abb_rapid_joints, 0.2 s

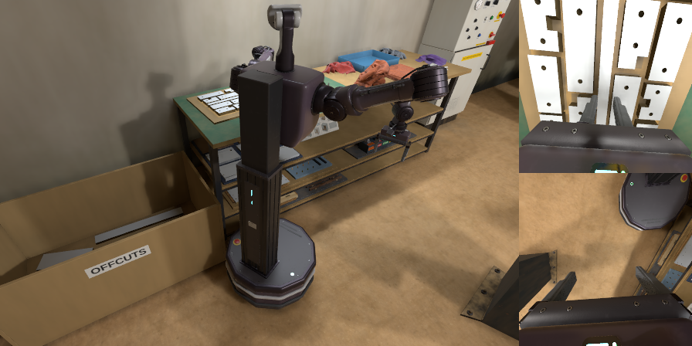R joints 15 119 -30 131 -61 13 123, 302 -412 902, 0 0 -100, 0 100 0, 110. L joints 75 22 1 16 63 -95 73, 619 520 914, 0 0 -100, -37 -93 0, 28. Torso joints 676. Base. Camera -923 -574 1635, 65 46 -61, 58 -82 0
T_ROB_R: MoveAbsJ [14.6,119.3,-30.4,131.0,-61.2,12.8,122.7], vmax, fine, tool0;
T_ROB_R: g_MoveTo 110.0;
T_ROB_L: MoveAbsJ [75.1,22.3,0.7,16.5,63.4,-95.4,73.2], vmax, fine, tool0;
T_ROB_L: g_MoveTo 28.5;
Set_torso [676.0];
Set_base [0.0,0.0,0.0];

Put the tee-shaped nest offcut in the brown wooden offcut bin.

T_ROB_R: MoveAbsJ [14.5,119.3,-30.3,130.9,-61.2,12.8,122.7], vmax, fine, tool0;
T_ROB_L: MoveAbsJ [71.5,21.6,0.8,21.2,69.3,-93.5,68.4], vmax, fine, tool0;
